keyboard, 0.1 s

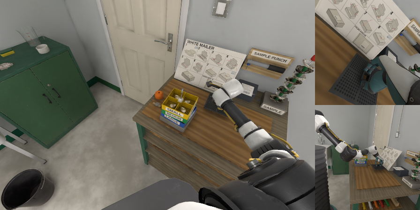R 368 625 566, 0 100 0, 47 0 88, 26, tips 16 24 124, 24 65 125, 6 65 125, -10 43 56, -22 42 51. Base. Head -24 49. Camera 694, 0 76 65, 100 0 0

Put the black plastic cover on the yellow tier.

> a11 r13 w7 k1 q3 x15
